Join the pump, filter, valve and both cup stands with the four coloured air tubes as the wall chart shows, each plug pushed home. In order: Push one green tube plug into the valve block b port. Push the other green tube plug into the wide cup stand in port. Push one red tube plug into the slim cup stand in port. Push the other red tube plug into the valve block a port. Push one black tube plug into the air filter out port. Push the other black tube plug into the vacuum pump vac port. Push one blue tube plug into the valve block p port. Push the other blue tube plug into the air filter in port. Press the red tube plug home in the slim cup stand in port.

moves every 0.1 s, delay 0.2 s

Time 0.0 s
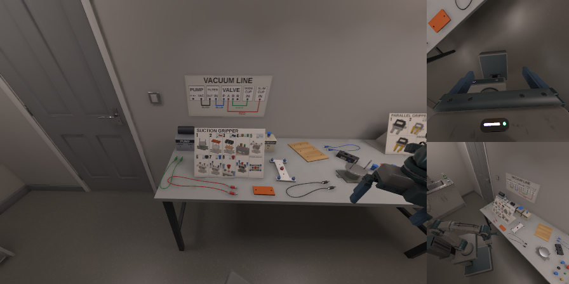C534 R613587311501600500587499451110e551520249 E530535

hold
R500498500
R500493500e500493500
R500486500e500485500
R500479500e500479500
R500474500e500478500
R500474500e500478500
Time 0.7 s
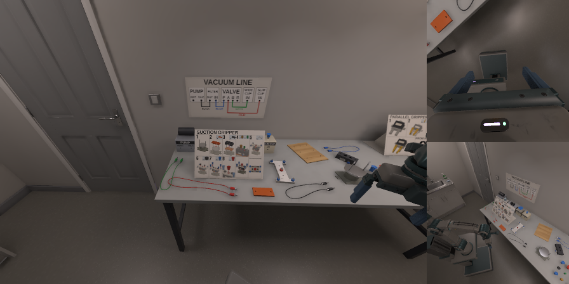C534 R613586311501600500587499451110e551521249 E530535

R500476500e500479500
R500480500e500479500
R500479500e500479500
R500479500e500479500
R500479500e500479500
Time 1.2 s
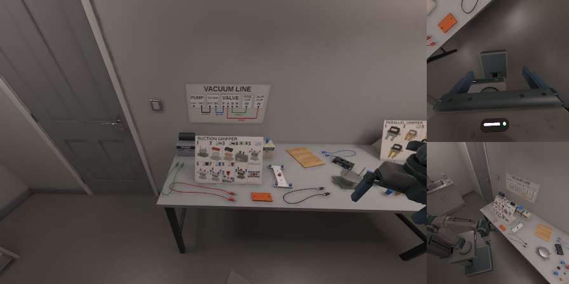C534 R613585311501600500587499451110e551521249 E530535

R500480500e500479500
R500480500e500479500
R500480500e500479500
R500482500e500479500
R500487500e501480500
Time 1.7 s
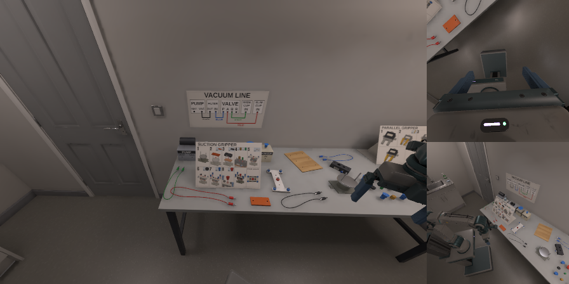C534 R613585311501600500587499451110e551521249 E530535

R500494500
hold
hold
hold
R501499499
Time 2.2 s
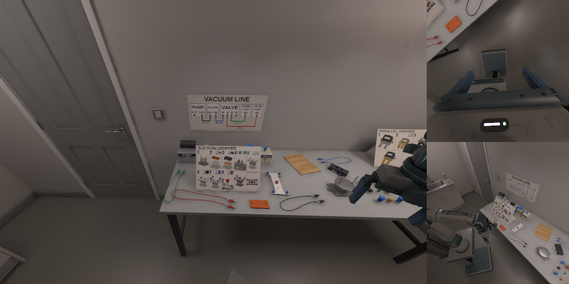C534 R613587311501600500587499451110e551520249 E530535

hold
B505500500
B515500500
B528500500
B539500500
B548500500
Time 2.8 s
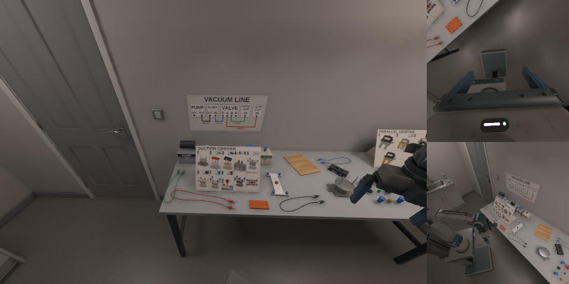C533 R613586311501600500587499451110e551520249 E530535

R500500501 B556500500
B562500500
B566500500
B568500500
B567500500
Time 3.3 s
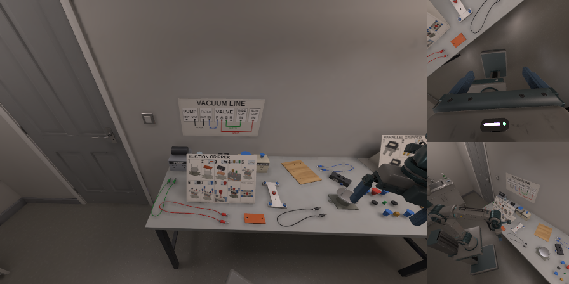C534 R613587311501600500587499451110e551520249 E530535

B564500500
B559500500
B552500500
B543500500
B533500500
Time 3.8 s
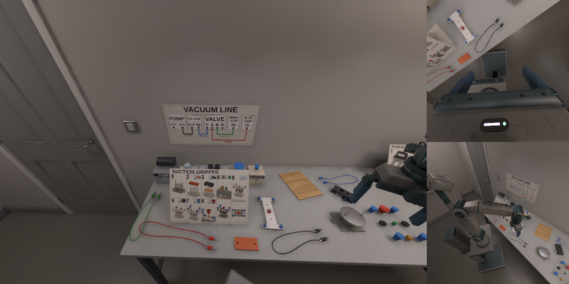C534 R613587311501600500587499451110e551520248 E530535

B521500500
B509500501
B502500503
B500500507
B501500513
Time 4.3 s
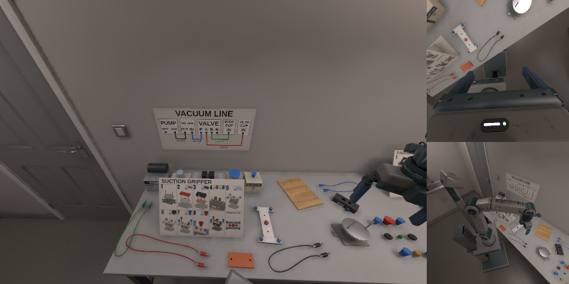C534 R613587310501600500587499451110e551520248 E530535

B502500519
B502500525
B502500530
B503500536
B504500540
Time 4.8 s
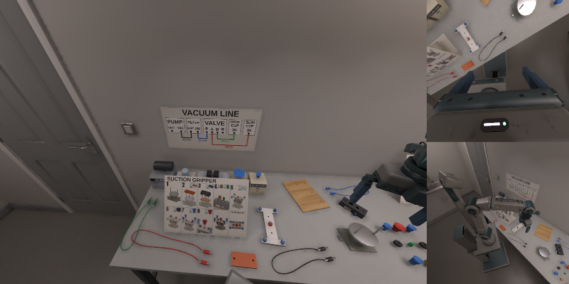C534 R613587311501600500587499451110e551520248 E530535

R500500501 B504500545
B505500550
B505500555
B505500559
B506500563
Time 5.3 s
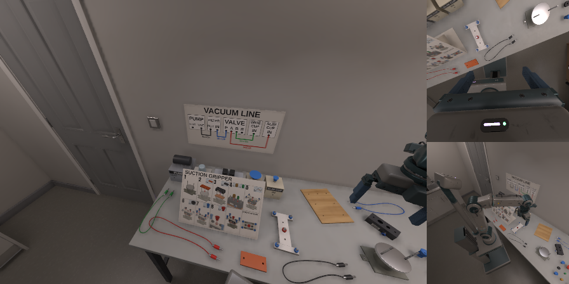C534 R613587311501600500587499451110e551520249 E530535

B506500567
R500500501 B506500571
B507501574
B507501577
B507501580
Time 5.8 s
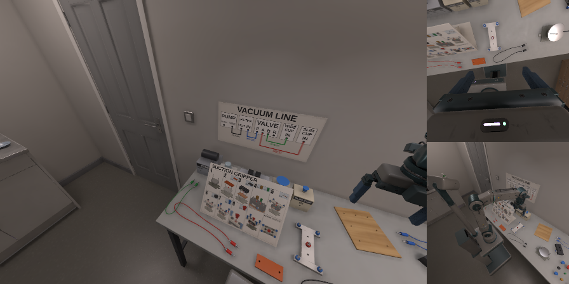C534 R613587311501600500587499451110e551520249 E530535

B507501582
B508501585
R499500500 B508501587
B508501588
B508501588
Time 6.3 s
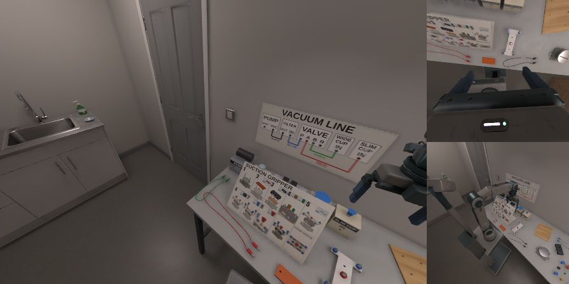C534 R613587311501600500587499451110e551520249 E530535

B508501589
B508501590
B508501590
B508501589
B508501588
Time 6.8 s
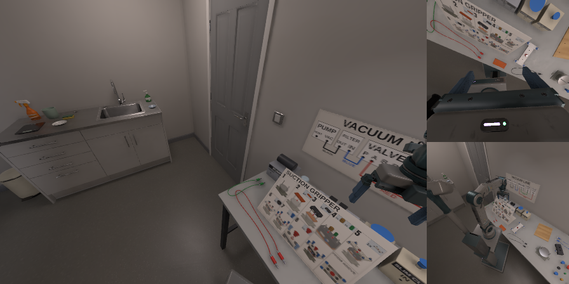C534 R612587311501600500587499451110e551520248 E530535

B508501587
B508501585
B507501583
B507501581
B507501579
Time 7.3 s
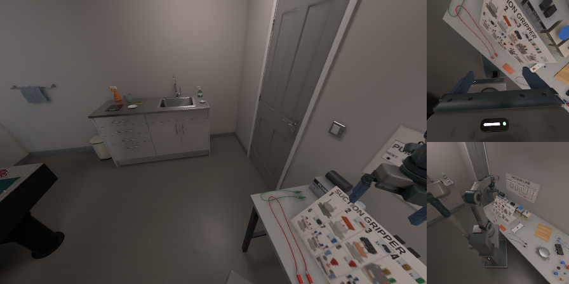C534 R612587311501600500587499451110e551520248 E530535

B507501575
R501500500 B506501572
B506501568
B506501565
B505501561
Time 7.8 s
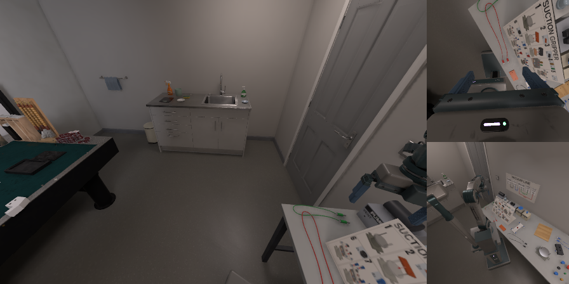C534 R612587311501600500587499451110e551520248 E530535

B505501557
B504501553
B504501548
B504501543
B503501538
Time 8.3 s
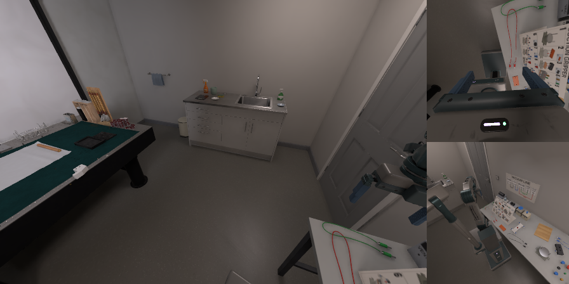C534 R613587311501600500587499451110e551520249 E530535

B502501532
B502501527
B502501522
R501500500 B502501517
R501500499 B501501511
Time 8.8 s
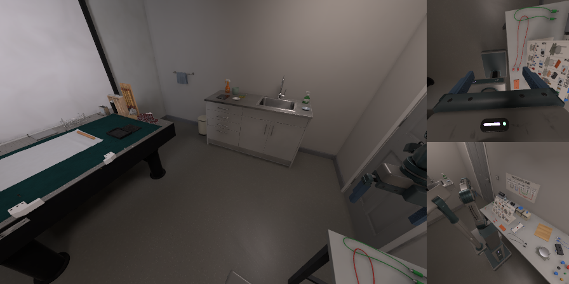C534 R613587311501600500587499451110e551520249 E530535

hold
hold
hold
hold
B500500500 E497500
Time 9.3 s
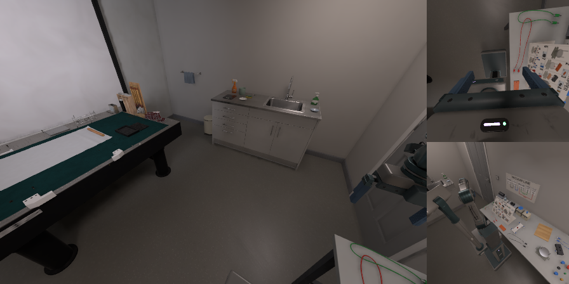C534 R613587311501600500587499451110e551520249 E530535

E485502
E463504
E436508
E407511
E381514
E359517
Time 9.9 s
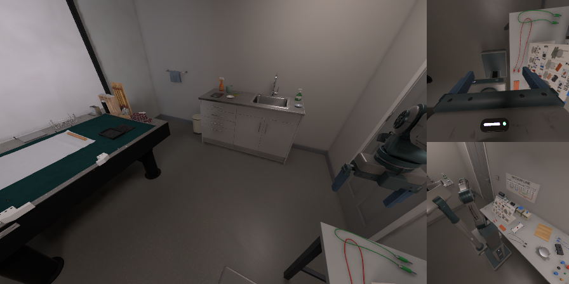C534 R603586324501600500592499462110e549519255 E523535

E342519
E330520
E325520
E326520
E333520
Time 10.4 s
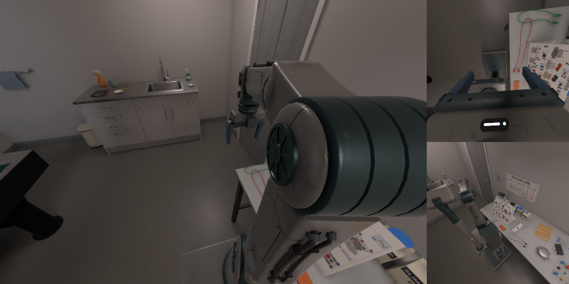C539 R517585370501600501594499534110e523518283 E481540

E346518
E364516
E388513
E415510
E446507
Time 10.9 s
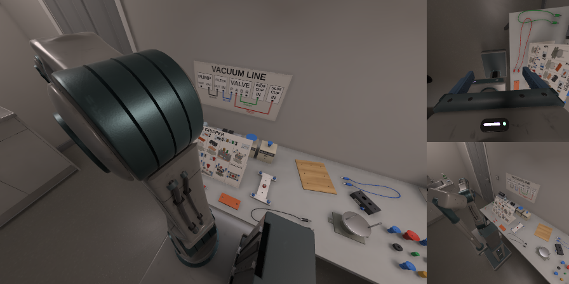C545 R409584336500600501535499594110e480517285 E431546

hold
hold
hold
hold
hold
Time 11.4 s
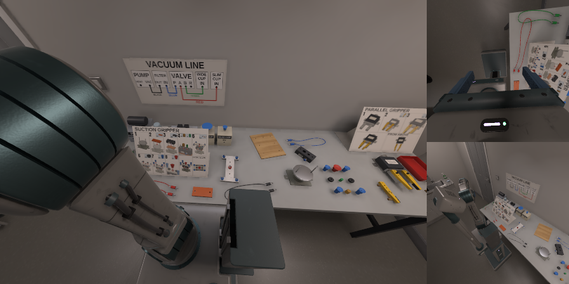C547 R383583304499600501505499600110e467516276 E413548

hold
R501501502
R505503509499500500500
R511507519497500500494
R518511531495500500500
R522514539494500501489
R524516543494500501500
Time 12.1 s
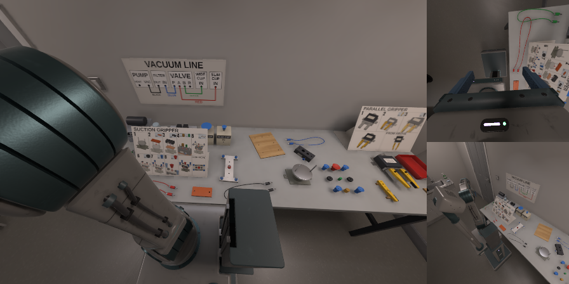C547 R385585307499600499504501600109e467516277 E413548

R525517544493500500493
R525517545493500500500
R525517545494500500494
R526517545494500500500
R526516544494500500494
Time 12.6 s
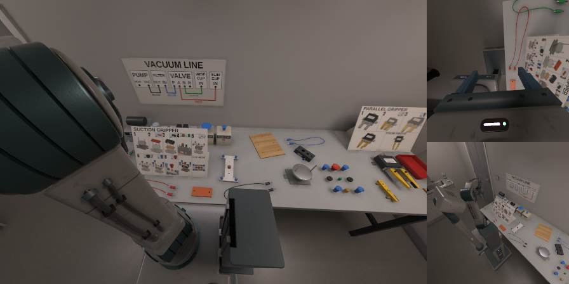C547 R398593330499599486504514599091e463517282 E413548

R525516545494500500500
R525517545494500500493
R525517545494500500500
R525517545493500501494
R525517544493500501500
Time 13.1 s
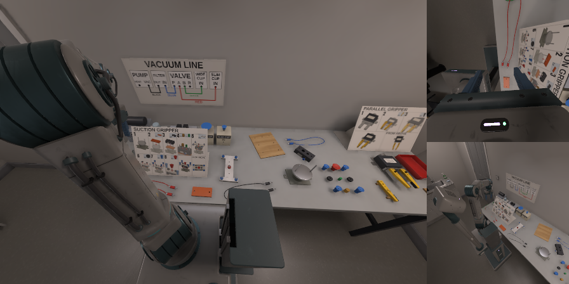C547 R411602354499597475504525597072e453519296 E413548

R526517545494500500493
R526516545494500500500
R526516544494500500494
R525517544494500500500
R524517544494500500494
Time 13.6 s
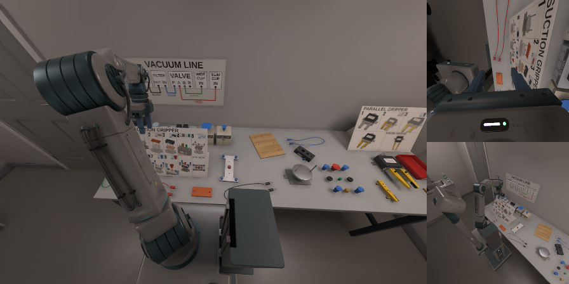C547 R424611378498593463503537593059e445529319 E413548

R523516541494500500500
R521514537495500500493
R517511528496500500500
R511508519497500500500
R505504509
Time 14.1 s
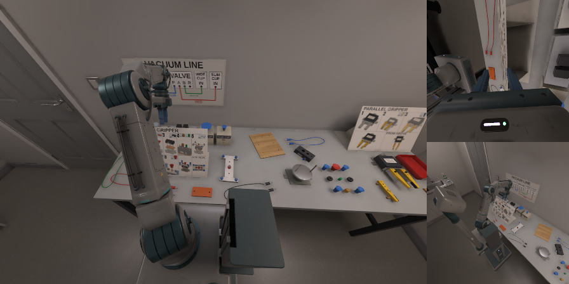C547 R436619400499588452503548588040e445547343 E413548

R502501503
hold
hold
R499508495
R499515490
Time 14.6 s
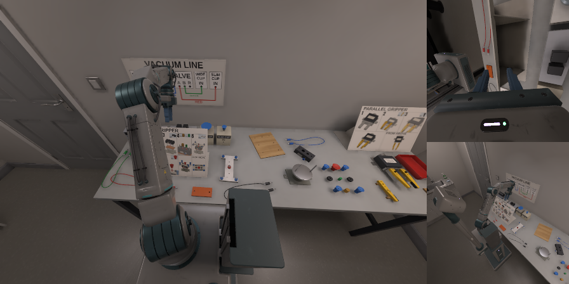C547 R439621405499587450503550587040e446553349 E413548

R499520487500500501500
R499520488
R499519489
R499515491
R500509494
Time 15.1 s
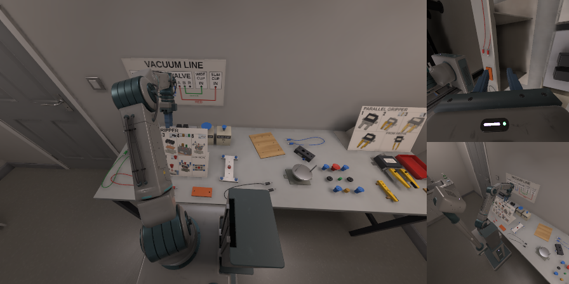C547 R439629401498586450503550586040e446551347 E413548

hold
hold
R500500500500500500460
R500500500
hold
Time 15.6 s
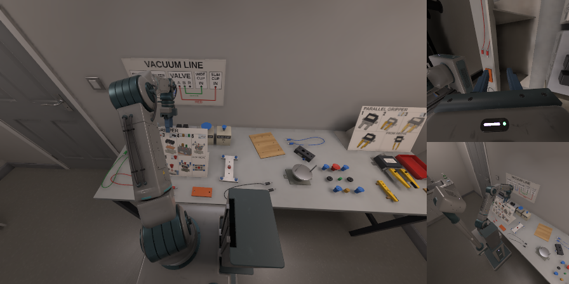C547 R439633398498587450503550586040e445550346 E413548

hold
hold
hold
R499501499
R499501497
R499500494
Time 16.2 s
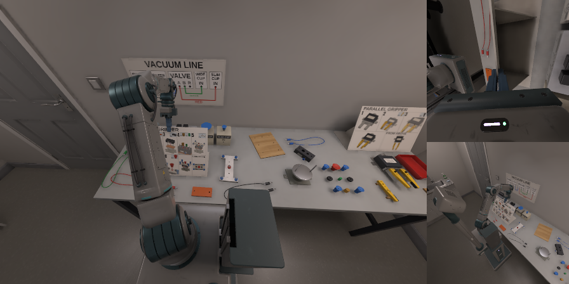C547 R439633398498587450503550586003e445550346 E413548

R498500491500499500500
R498500489
R498500487
R498500487
R498500487499499500500
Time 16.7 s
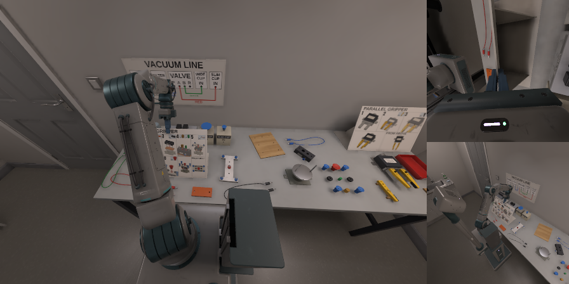C547 R438633394498587451502549587003e445547343 E413548

R498500488
R498500489
R499500492
R499500495500500500537
R500500498
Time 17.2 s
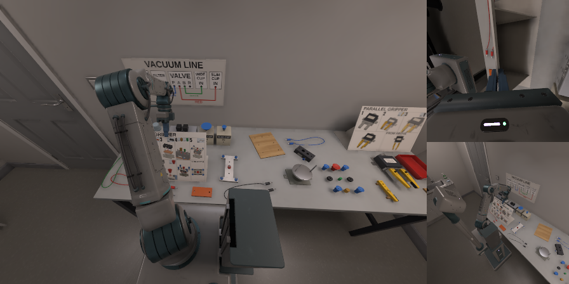C547 R437633388499587450502550587003e445544339 E413548

hold
hold
hold
hold
R499493504
R498487509500501500500
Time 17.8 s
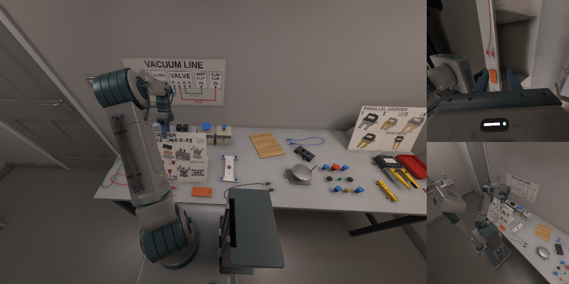C547 R437633387499587450502550587040e445543338 E413548

R494486514501503500500
R489489518502506500497
R482495520503509501500
R477502522504511501500
R473508522505514501500
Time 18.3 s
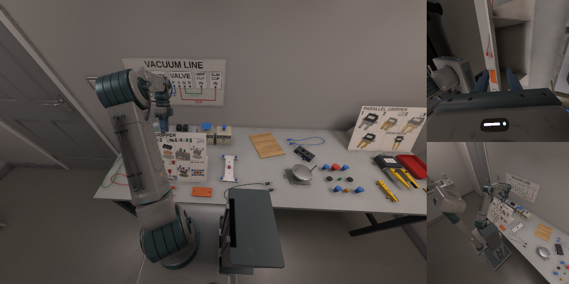C547 R435628393497588452505548587037e444544340 E413548

R469513522506516500496
R462518521507519500500
R454522520509523499500
R448524515510526498500
R446524508511527497500
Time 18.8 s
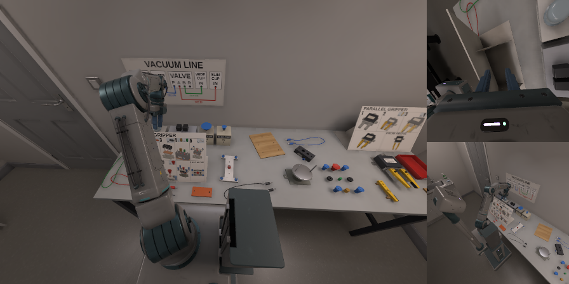C547 R419632404484592463529540587033e440550344 E413548

R447523501511527496500
R449522496510526495500
R456520493508523495500
R462517492507520496500
R468517494506518496500
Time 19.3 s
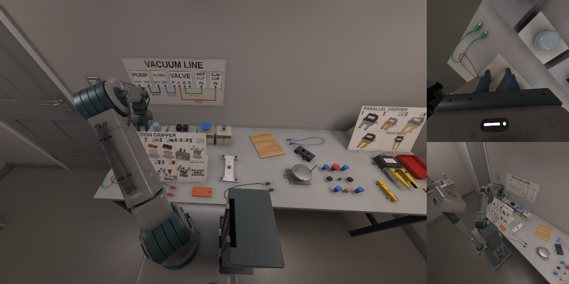C547 R392645408478597489569523569033e426551337 E413548

R470519495505517496500
R471522496505516496500
R471523497505516497500
R470525498505516497500e468525488
R470529500505517497500e466532489
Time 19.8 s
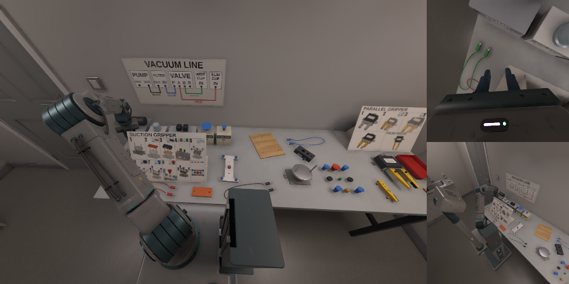C547 R373656404486599507590510542033e408558328 E413548

R467537501505518497500
R466542503505519497500
R468543505505519497500
R473540505505517497500
R480532504505512498500
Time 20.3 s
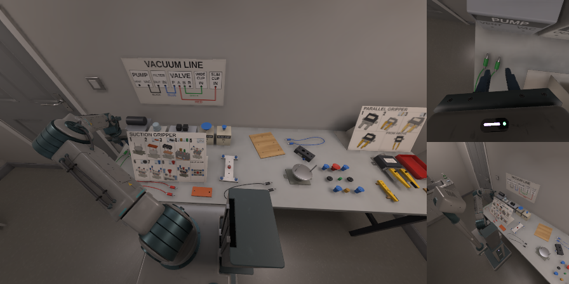C547 R357672404494598517599503514033e394574324 E413548

R486523503503508499500
R493511502502504500500
hold
R500500500
hold
